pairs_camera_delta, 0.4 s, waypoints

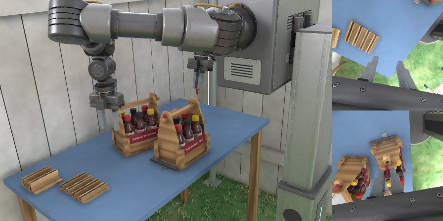R 140 -109 1448, -11 98 19, 73 21 -65, 13. L -196 54 1134, 6 93 37, 92 10 -38, 42. Base. Camera 741, -5 -93 -37

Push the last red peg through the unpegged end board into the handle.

R: position x=-8 y=+20 z=-2 rotation rx=-0.4 ry=-1.6 rz=-0.2 grip=-13 | L: position x=+1 y=-1 z=+1
